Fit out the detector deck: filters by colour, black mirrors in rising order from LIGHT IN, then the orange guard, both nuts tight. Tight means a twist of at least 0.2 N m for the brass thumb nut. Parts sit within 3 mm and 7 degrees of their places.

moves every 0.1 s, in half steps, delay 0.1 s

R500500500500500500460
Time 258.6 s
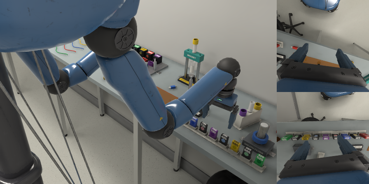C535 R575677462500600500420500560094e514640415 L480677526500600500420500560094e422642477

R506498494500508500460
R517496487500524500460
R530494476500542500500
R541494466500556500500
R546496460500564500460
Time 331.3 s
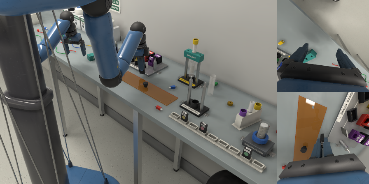C535 R501692598508599507525491596011e469661526 L408689627507599513403504526094e369661553

R448490595498488503500
R448488595498488503500
R448486595496490502500
R449484593496490502500
R447486592498488503500
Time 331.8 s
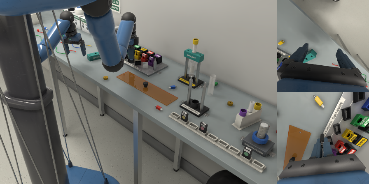C535 R486689624505600504515495599011e469652549 L408689627507599513403504526094e369661553

R447486592498488503500
R447486592497490505500
R449490593497490505500
R452498588498490503500
R464512562499492502500
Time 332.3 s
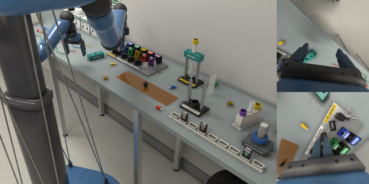C535 R471687650501600500505500600011e465632572 L408689627507599513403504526094e369661553

R479520536499494502500
R493516517
R500504504502500501500
hold
hold
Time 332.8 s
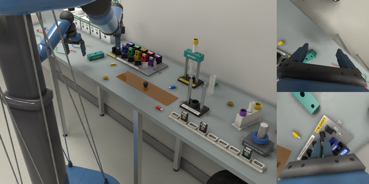C535 R467690657500600500501500600011e464625577 L407689627507599513403504526094e369661553

hold
hold
R501510498
R501520498
R503524499
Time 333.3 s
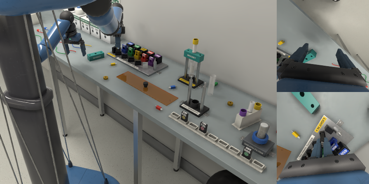C535 R467691657500600500502500600011e464626577 L407689627507599513403504526094e369661553

R501526498
R500528500
R500524500
R499510497
R499502497
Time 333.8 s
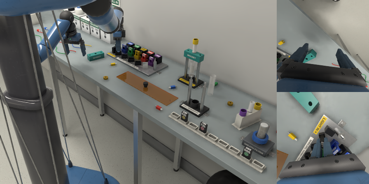C535 R467696657500600501502499600011e464624578 L407688626507599514403504526094e369661553

R501500498
hold
hold
hold
hold
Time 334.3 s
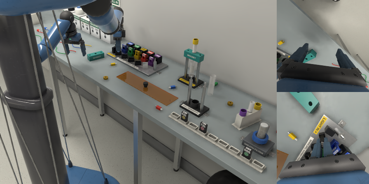C535 R467696657500600500502500600011e464625578 L407689627507599513403504526094e369661553

hold
R500500500500500500513
hold
hold
hold
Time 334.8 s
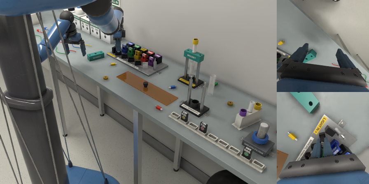C535 R467696657500600500501500600019e464625578 L407689627507599513403504526094e369661553

R500500500
hold
R498496499
R499476497
R504458493500502500508
R519460472501504498500
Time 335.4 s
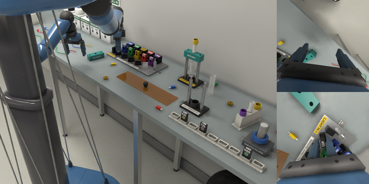C535 R467692657500600500502500600024e464627576 L407689627507599513403504526094e369661553

R533470447502506497500
R545482426502508497500
R552496414503508495500
R554506406503508495500
R557510406503510495500
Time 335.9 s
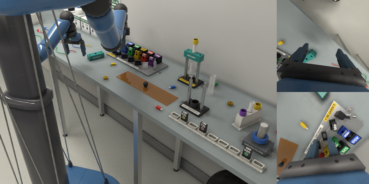C535 R478687639504600503508496600032e468646557 L408689627507599513403504526094e369661553

R558510404503512495500
R557510406503510495500
R555510405503510495500
R555508405503510495500
R555506405502510497500
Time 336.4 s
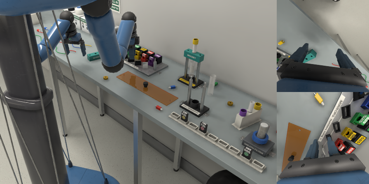C535 R493689613509599507517492598032e470659534 L408689627507599513403504526094e369661553

R555506405502510497500
R555504405502510497500
R554502406502510497500
R554500406502510497500
R552498405500510496500
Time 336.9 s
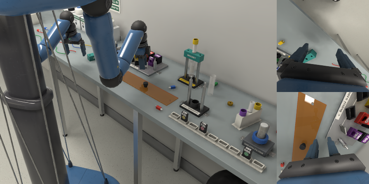C535 R509690587512599509526488596032e467664515 L408689627507599513403504526094e369661553

R553498404500510496500
R552496405499510497500
R552496405499510497500
R553496404499510497500
R555494405499510497500
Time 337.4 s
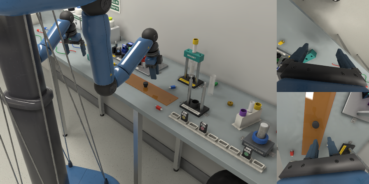C535 R523689560515598509535486593032e462665504 L408689627507599513403504526094e369661553

R555494405499510497500
R552494405499510497500
R555496405498510499500
R556496407498508499500
R555498412498508499500
